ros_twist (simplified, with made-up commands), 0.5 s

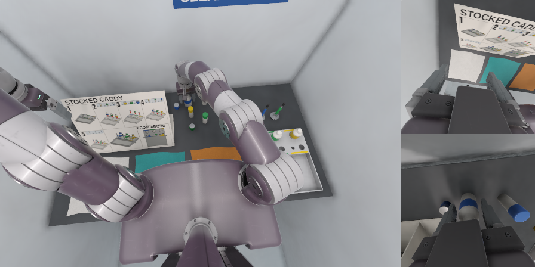R 572 12 49, -1 0 -100, 9 -100 0, 59. L 337 464 341, 0 0 -100, 0 -100 0, 94. Base. Head -6 66. Camera 2 -4 852, 40 -4 -91, -10 -100 0

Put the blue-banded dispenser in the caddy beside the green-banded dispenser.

right_twist: {linear: {x: 0.000, y: -0.002, z: 0.000}, angular: {x: 0.02, y: 0.00, z: 0.00}}
right_gripper: {position: 0.028}
left_twist: {linear: {x: 0.000, y: 0.000, z: 0.000}, angular: {x: 0.00, y: 0.00, z: 0.00}}
left_gripper: {position: 0.094}
cmd_vel: {linear: {x: 0.000, y: 0.000}, angular: {z: 0.000}}
head: {pan: 0.00, tilt: 0.00}
